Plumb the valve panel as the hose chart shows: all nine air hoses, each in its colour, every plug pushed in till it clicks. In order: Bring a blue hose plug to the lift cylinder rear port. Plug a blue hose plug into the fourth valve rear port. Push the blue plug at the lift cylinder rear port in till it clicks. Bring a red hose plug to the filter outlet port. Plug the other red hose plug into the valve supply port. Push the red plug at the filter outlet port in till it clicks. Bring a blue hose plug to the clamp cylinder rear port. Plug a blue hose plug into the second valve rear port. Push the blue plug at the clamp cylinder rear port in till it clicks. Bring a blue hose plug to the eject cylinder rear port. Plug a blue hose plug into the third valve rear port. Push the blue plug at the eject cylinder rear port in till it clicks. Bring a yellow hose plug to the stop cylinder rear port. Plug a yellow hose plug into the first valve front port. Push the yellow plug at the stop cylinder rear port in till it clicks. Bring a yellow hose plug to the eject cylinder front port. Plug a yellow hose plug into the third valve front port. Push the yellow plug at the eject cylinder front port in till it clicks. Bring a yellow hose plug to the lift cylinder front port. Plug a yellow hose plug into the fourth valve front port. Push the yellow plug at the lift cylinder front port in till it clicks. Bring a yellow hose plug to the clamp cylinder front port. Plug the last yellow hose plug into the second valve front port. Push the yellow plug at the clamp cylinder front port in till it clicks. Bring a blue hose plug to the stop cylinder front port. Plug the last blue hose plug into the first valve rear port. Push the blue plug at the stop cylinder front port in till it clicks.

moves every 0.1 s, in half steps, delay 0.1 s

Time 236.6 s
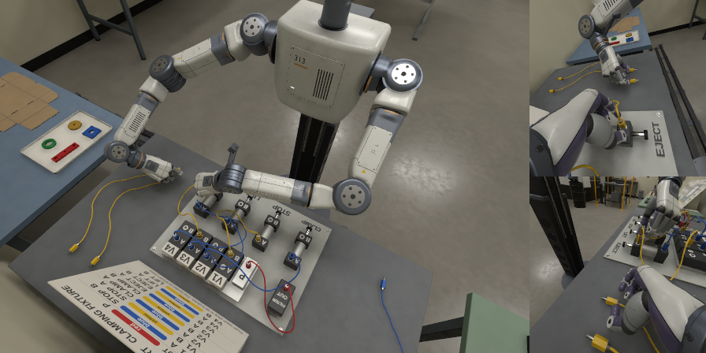C555 R420720409525587544587500451016t517525607i517569608m507543574r490540566l479539560e422650461 L460706382504594534599500488012t515472624i516433625m506456574r490460566l479461560e562659343

R504530507 Lt500497500i500503500
R501526502 Lt500497500i500503500
R500518500 Lt500497500i500503500
R500512500 Lt499497500i500504500
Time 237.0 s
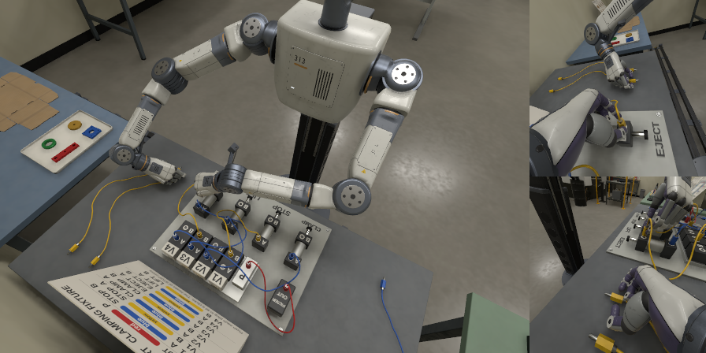C555 R421727411524587544588500452016t517525607i517569608m507543574r490540566l479539560e423652462 L460706382504594534599500488006t516468624i516437625m506456574r490460566l479461560e562659343

L502504500t499497500i499498500
L502510500t499497500
L502514499t501496499i501505499l500500499
L500514498t502486495i503518495m500500498r500499498l500500498
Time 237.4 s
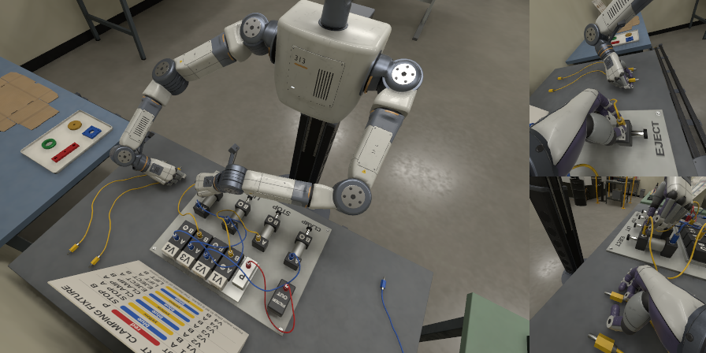C555 R421728411523587544588501452016t517525606i517569608m507543574r490540566l479539560e423653461 L460707382504594534599500488003t515465624i515437625m506456574r490460566l479461560e562659343

Ri500501500m499501500 L500514498t503476489i505527489m500500497r500500497l501500497
L502516499t503472487i505529486m500500497r500500497
L505520497m500500497r500500497l501499497
L505524497499500498500m500500497r500500497
